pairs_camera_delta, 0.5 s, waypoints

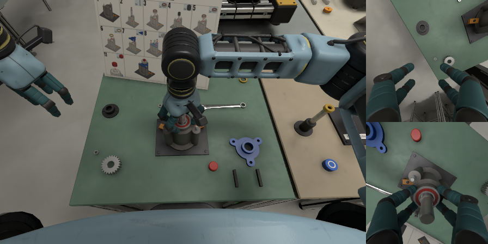R -4 -5 496, 0 50 87, -85 46 -26, 36, tips 19 -26 131, 19 26 130, -19 25 131, -19 -26 131. L -299 -49 401, 0 49 87, 88 41 -23, 48, tips 19 32 131, 19 -32 131, -19 -32 131, -19 32 131. Base. Camera 541, 0 -49 -87

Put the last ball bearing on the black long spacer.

R: position x=+0 y=+0 z=+0 rotation rx=+0.1 ry=+0.3 rz=+0.8 grip=+9 thumb thumb_x=+0 thumb_y=-4 thumb_z=+0 index index_x=+0 index_y=+5 index_z=+0 middle middle_x=+0 middle_y=+6 middle_z=+0 ring ring_x=+0 ring_y=-5 ring_z=+0 | L: position x=+1 y=+0 z=+0 rotation rx=-0.1 ry=-0.2 rz=+0.1 grip=+1 thumb thumb_x=+0 thumb_y=+0 thumb_z=+0 index index_x=+0 index_y=+0 index_z=+0 middle middle_x=+0 middle_y=+0 middle_z=+0 ring ring_x=+0 ring_y=+1 ring_z=+0
